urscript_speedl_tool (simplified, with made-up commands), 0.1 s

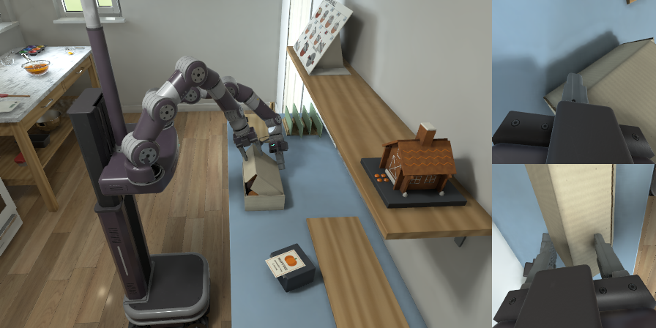R 34 814 1220, 37 93 2, -93 37 -5, 60. L 171 923 1278, 17 79 -59, -54 -43 -73, 0. Base. Camera 997, 0 58 82, 100 0 0

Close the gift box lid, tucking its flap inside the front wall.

right: speedl(in_tool([0.005, 0.030, 0.063, 0.00, 0.00, 0.00]), a=5)
right: rq_move(92)
left: speedl(in_tool([0.000, 0.000, 0.000, 0.00, 0.00, 0.00]), a=5)
left: rq_move(255)
set_base([0.000, 0.000, 0.00])
